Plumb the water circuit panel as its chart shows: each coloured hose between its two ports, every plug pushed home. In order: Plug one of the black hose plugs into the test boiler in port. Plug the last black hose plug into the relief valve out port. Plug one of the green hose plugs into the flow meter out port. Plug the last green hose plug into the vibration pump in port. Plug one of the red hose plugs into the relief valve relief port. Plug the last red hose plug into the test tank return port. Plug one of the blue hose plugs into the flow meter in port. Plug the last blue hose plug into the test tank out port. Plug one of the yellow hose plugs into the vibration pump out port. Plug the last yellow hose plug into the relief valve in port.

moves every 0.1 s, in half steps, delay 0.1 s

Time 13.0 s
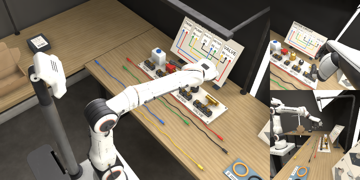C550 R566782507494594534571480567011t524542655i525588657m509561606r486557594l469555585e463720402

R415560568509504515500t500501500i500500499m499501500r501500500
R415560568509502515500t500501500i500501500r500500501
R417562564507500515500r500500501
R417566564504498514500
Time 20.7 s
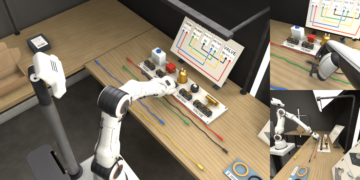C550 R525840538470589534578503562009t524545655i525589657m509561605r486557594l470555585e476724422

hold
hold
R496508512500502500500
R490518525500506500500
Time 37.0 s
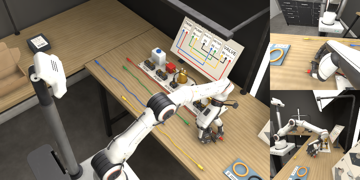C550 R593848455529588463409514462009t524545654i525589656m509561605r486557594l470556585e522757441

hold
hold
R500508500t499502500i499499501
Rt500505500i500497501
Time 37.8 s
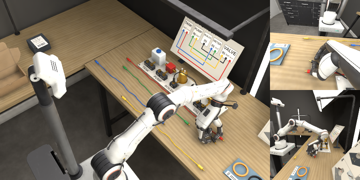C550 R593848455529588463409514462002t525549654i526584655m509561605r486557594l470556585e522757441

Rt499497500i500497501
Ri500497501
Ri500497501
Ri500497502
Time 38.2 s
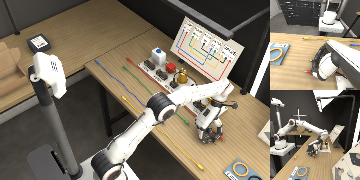C550 R593849455529588463409514462001t525549654i526580655m509561605r486557594l470556585e522757441

Ri500497501
Ri500496501
Rt500505499i500498499m500500499l500500499
Rm500500498r500500498l500500498
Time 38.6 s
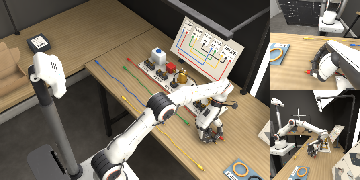C550 R593849455529588463409514462000t524547654i526576656m509561605r486557594l470556585e522757441

Rt500507499i500498499m500500497r500501497l500500497
Rr500501497
Ri501496499m500500497r500501498l501500498
Rt500506498i501495498r500500498l501501498
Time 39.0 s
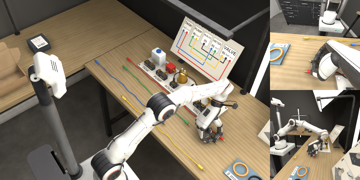C550 R593849455529588463409514462000t525550654i526576656m509562603r486558591l470556582e522757441

hold
Rt501507497i501494497m499500498r500500498
hold
R499502498t500509497i501493496l500500499
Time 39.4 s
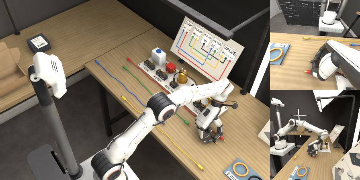C550 R593849455529588463409514462000t525549654i527576656m509562600r486558588l470557580e522757441

R499488498502500499500
R499466498505502497500
R500436496517506494500t501510496i502491495m500500498r500501499l500500499
R498418497535510495500i502490494r500501498
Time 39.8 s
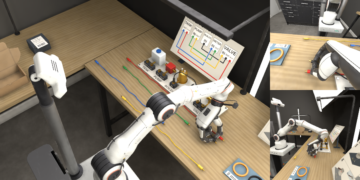C550 R593844456530589466409517463000t525550654i526577657m509562599r486558588l470557580e519752438

R497414499553514498500l501500498
R496420505566518500500t501511495i502489493
R493428516570518500500m500500499
R490438530573516500500
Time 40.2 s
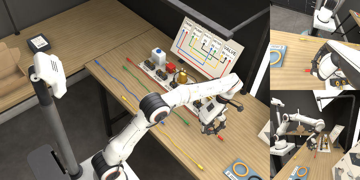C550 R593827459530595501406529484000t525551654i526577657m509562597r486558586l470557578e511738423

R486450542571514501500t501513494i503487492r499501499
R485458549573516500500
R483468557573518500500t501514493i502486491m500501499l500501499
R481474561572520499500
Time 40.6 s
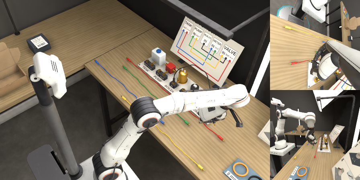C550 R590816471532583545405530512000t525551654i528577657m509562596r486559585l470557577e502730412

R478478567570526500500
R476484576567530499500t502515493i503485491m500500499r500500499l501500499
R476496592563534497500t502516492i503484490
R479514600556536496500
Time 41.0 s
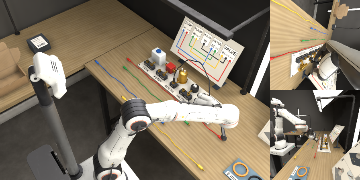C550 R586811486543557570410518541000t524551654i527577657m509563595r485559585l469558577e495727409

R491550581539532502500t502517492i499483489m500500499r500501499
R504580553522526510500
R510574529511514510500t503518491i500482488m500500498r500501499l500501499
R507554515504504507500
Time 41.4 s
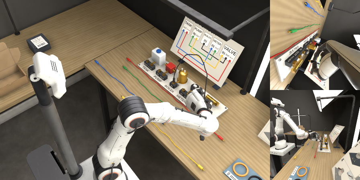C550 R586822504561538570425499566000t523551655i529577657m509563594r486560584l470558576e498728414

R504524502t504519490i502481487r500500499
Rt504520489m500501499r500500498l501500499
Rt504516492i504484489m500501497r500501497l500500498
R497498499498498501500t503512495i502487492m500501497r500501497l500501497
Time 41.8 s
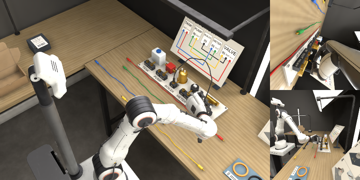C550 R587827505560538570425498566000t524551655i527577657m509563592r486560582l469559575e501730414

Rt503511495i503488493r499501498
R497500499500500500500i503488492
hold
R499498498
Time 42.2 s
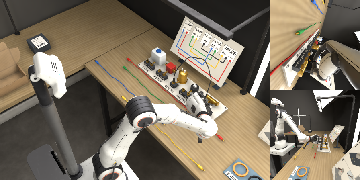C550 R587827506560539570425498566000t525551655i528577657m509564589r485561580l469560572e501730415

hold
hold
hold
hold
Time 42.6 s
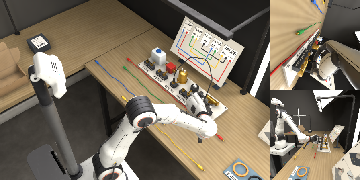C550 R587827506560539570425498566000t525551655i528577657m509564589r485561580l469560572e501730415

hold
R497500499506500494500
R496500500511500491500
R496502500514500489500t503513494i501487491
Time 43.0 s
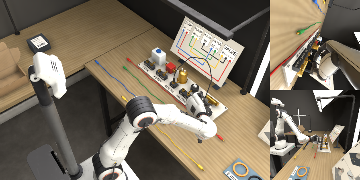C550 R586827506561536571424498566000t525551655i528577657m509564589r485561580l469560572e501730415

R498500501514500489500t502511495i500488492
Rt503513494i500487491
R499500498t502512494i500488492
hold
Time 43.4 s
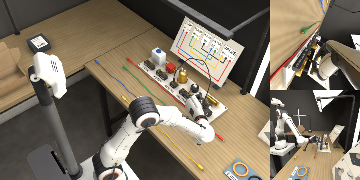C550 R586827506562527573424497565000t525550655i526577657m509564589r485561580l469560572e504732415

Rt503512495
hold
hold
hold
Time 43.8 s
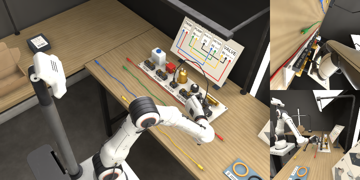C550 R586827506562527573424497565000t525550655i526577657m509564589r485561580l469560572e504732415

R497498499
hold
hold
hold
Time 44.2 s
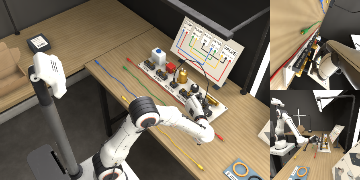C550 R586827506562527573424497565000t525550655i526577657m509564589r485561580l469560572e504732415

hold
hold
hold
hold
R497498499495500496500
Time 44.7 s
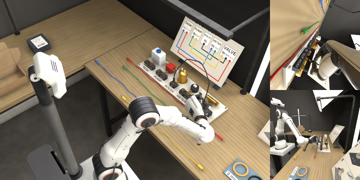C550 R586827506562527573424497565000t525550655i526577657m509564589r485561580l469560572e504732415

R499498498490500495500
R499498498485500495500t502513494i503487492
R499498498485500495500
R497496499491500496500t502516492i503485490
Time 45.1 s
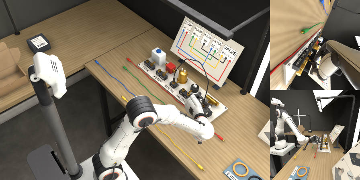C550 R586827506564531571424506565000t525550655i527577657m509564589r485561580l469560572e500730415

Rt503518491i503482488
Rt502514493i500486490m500500499r500501499
Rt502511495i500488492
hold
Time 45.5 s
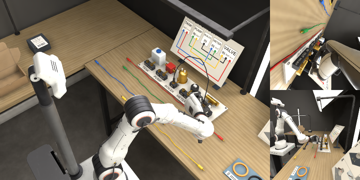C550 R586827506564531570424508565000t525550655i526577657m509564589r485561579l469560572e499729415

Ri502488493
hold
hold
hold
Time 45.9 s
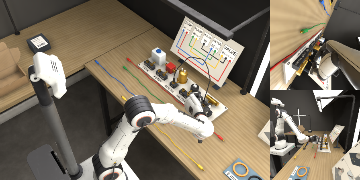C550 R586827506564532570424508565000t525550655i526577657m509564588r486561579l469560572e499729415

hold
hold
hold
hold
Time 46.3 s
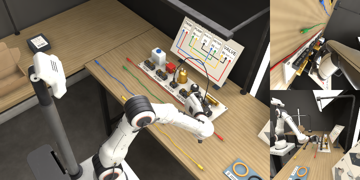C550 R586827506564532570424508565000t525550655i526577657m509564588r486561579l469560572e499729415

hold
R499500498502500499500
R499504498502500496500
R499506498
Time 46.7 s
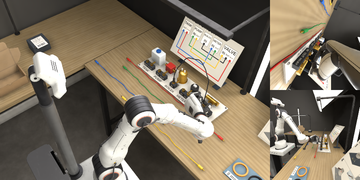C550 R586827506564531570425508565000t525550655i526577657m509564588r486561579l469560572e500729415

R499504498502500499500
R499506498
R499508498
R499510498
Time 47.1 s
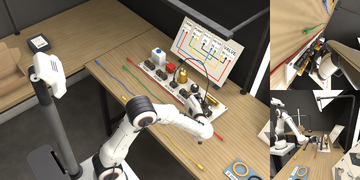C550 R586829506564529571425508565000t525550655i526577657m509564588r486561579l469560572e501730415

R498512497t502514493i503486491
R498512497t503517491i504483489m500500501
Rt503520490i504481487
Rt504522488i505479485
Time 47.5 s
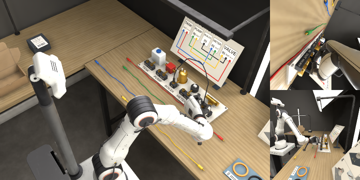C550 R586830506564529571425508565000t524550655i526577657m509564589r486561579l469560572e502731415

Rt504524487i505477484
Rt504525486i505476483
hold
hold
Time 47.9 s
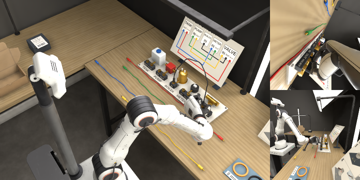C550 R586830506564529571425508565000t524551655i527577657m509564589r486561579l469560572e502731415

hold
R499504498t503518491i504482489
R499502498t501506498i501494497
R499500498502500499500t500499500i500501500
R499498498t500498500i500502500
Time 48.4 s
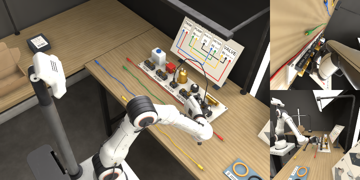C550 R586830506564529571425508565000t524550655i526577657m509564589r486561579l469560572e502731415

Rt500497500i500502500
R500494500501500502500t500497500i500503500
R502486499506500506500t500499500i499505500m500498506r500499502l500499502
R503478498509500511500t500506500i500496500m500498516r500496515l502496513
